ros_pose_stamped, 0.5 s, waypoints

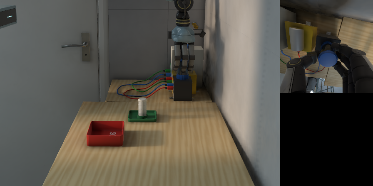R 900 261 150, 0 0 -100, 23 -97 0, 43, tips 0 -30 175, 30 24 176, 0 36 178, -30 16 174. Base. Camera 953 -1756 585, -11 96 -27, 99 12 0
pose: {position: {x: 0.9004, y: 0.2612, z: 0.1502}, orientation: {x: 0.993, y: 0.116, z: -0.002, w: 0.002}}
gripper: {position: 0.0433}
thumb: {thumb_x: 0.0000, thumb_y: -0.0305, thumb_z: 0.1750}
index: {index_x: 0.0303, index_y: 0.0236, index_z: 0.1763}
middle: {middle_x: 0.0000, middle_y: 0.0361, middle_z: 0.1784}
ring: {ring_x: -0.0303, ring_y: 0.0158, ring_z: 0.1741}
base: {forward: 0.0000, left: 0.0000, turn_left: 0.000}

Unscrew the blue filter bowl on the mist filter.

pose: {position: {x: 0.9028, y: 0.2620, z: 0.1503}, orientation: {x: 0.835, y: 0.550, z: 0.002, w: -0.002}}
gripper: {position: 0.0289}
thumb: {thumb_x: 0.0000, thumb_y: -0.0055, thumb_z: 0.1660}
index: {index_x: 0.0303, index_y: 0.0146, index_z: 0.1733}
middle: {middle_x: 0.0000, middle_y: 0.0117, middle_z: 0.1723}
ring: {ring_x: -0.0303, ring_y: 0.0151, ring_z: 0.1737}
base: {forward: 0.0003, left: 0.0000, turn_left: 0.000}
